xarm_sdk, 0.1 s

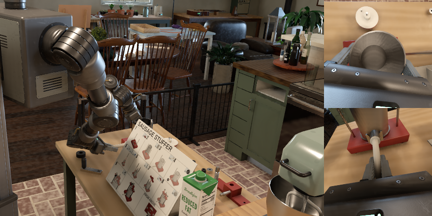R 510 -4 49, 84 -34 -42, -37 -93 0, 14. L 657 -67 133, 44 -36 -82, -64 -77 0, 104. Base. Camera -594 -1048 852, 76 54 -36, 60 -80 7
right.set_servo_cartesian([509.9, -4.0, 48.9, 179.6, -65.2, -21.6])
right.set_gripper_position(112)
left.set_servo_cartesian([656.8, -67.2, 132.9, -180.0, -35.0, -39.6])
left.set_gripper_position(801)
base.move(0.0, 0.0, 0.0)

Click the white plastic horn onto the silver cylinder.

right.set_servo_cartesian([514.2, -6.2, 49.7, 179.6, -65.3, -21.6])
right.set_gripper_position(71)
left.set_servo_cartesian([656.8, -67.1, 130.7, -180.0, -34.9, -39.5])
left.set_gripper_position(724)
base.move(-0.1, 0.0, 0.0)
